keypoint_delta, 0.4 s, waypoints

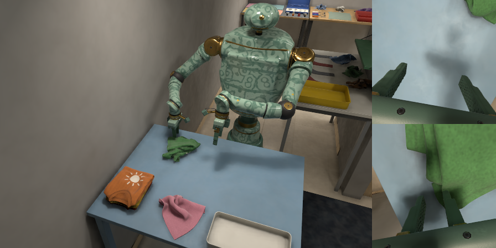R -77 1028 1277, 0 100 0, -36 0 -93, 30. L 147 898 1074, -11 98 -17, 33 20 92, 90. Base. Camera 1072, -1 60 80, 100 2 0

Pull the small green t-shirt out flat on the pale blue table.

R504517505499500501499500501 L500500500 B500500500
